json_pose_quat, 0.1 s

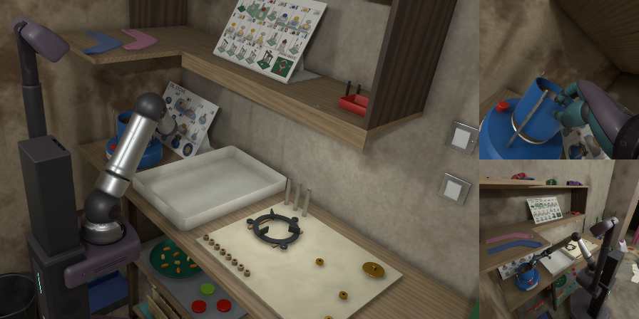R 485 485 191, 4 64 -77, 12 76 64, 1, tips 15 39 124, 24 55 125, 6 55 125, -10 42 56, -22 42 51. Base. Camera -429 -1100 1008, 62 64 -46, 75 -66 9
{"arm": {"position": [0.485, 0.485, 0.191], "rotation": [0.001, 0.062, 0.939, 0.339], "gripper": 0.001, "thumb": [0.015, 0.039, 0.124], "index": [0.024, 0.055, 0.125], "middle": [0.006, 0.055, 0.125], "ring": [-0.010, 0.042, 0.056], "little": [-0.022, 0.042, 0.051]}, "base": [0.000, 0.000, 0.000]}

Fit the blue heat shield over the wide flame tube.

{"arm": {"position": [0.483, 0.485, 0.187], "rotation": [0.001, 0.062, 0.938, 0.342], "gripper": 0.000, "thumb": [0.019, 0.059, 0.116], "index": [0.022, 0.047, 0.122], "middle": [0.005, 0.044, 0.119], "ring": [-0.010, 0.043, 0.056], "little": [-0.021, 0.042, 0.051]}}
